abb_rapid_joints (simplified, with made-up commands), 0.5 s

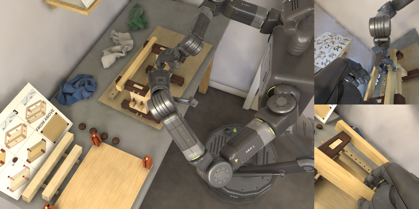R joints 102 10 -89 94 62 -96 93, 498 37 245, 1 -1 -100, 98 -19 1, 20, tips 15 30 124, 21 65 125, 5 65 125, -13 64 121, -28 62 109. L joints 70 52 -25 94 113 -84 -38, 469 232 392, 23 -38 -90, -18 89 -42, 41, tips 15 -19 125, 21 -74 126, 5 -75 126, -13 -75 121, -27 -77 110. Torso joints 292. Base. Camera 296 849 1223, 17 -53 -83, -97 -25 -3
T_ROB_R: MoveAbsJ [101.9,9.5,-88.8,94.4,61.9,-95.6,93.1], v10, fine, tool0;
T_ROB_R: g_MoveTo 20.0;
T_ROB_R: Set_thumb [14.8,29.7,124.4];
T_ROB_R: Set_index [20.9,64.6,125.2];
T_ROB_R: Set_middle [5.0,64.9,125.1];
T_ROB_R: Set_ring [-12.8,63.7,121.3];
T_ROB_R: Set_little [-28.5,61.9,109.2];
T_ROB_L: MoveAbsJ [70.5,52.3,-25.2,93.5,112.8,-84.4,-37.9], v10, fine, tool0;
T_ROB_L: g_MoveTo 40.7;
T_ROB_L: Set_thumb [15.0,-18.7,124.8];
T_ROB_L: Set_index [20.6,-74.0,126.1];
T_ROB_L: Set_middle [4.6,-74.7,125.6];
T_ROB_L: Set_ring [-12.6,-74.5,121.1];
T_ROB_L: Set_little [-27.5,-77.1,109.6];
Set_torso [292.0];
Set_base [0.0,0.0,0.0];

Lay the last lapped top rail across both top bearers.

T_ROB_R: MoveAbsJ [101.5,9.9,-89.1,94.8,61.5,-95.4,93.2], v10, fine, tool0;
T_ROB_R: g_MoveTo 4.9;
T_ROB_R: Set_thumb [14.7,48.7,118.4];
T_ROB_R: Set_index [20.6,54.5,122.2];
T_ROB_R: Set_middle [4.4,61.2,124.1];
T_ROB_R: Set_ring [-12.5,60.8,120.4];
T_ROB_R: Set_little [-28.3,60.2,109.0];
T_ROB_L: MoveAbsJ [70.5,52.2,-25.2,93.4,112.7,-84.4,-37.8], v10, fine, tool0;
T_ROB_L: g_MoveTo 40.5;
T_ROB_L: Set_thumb [14.8,-18.5,124.8];
T_ROB_L: Set_index [21.1,-74.5,126.1];
T_ROB_L: Set_middle [4.6,-75.2,125.6];
T_ROB_L: Set_little [-27.5,-76.5,109.5];
Set_base [0.0,0.2,0.0];
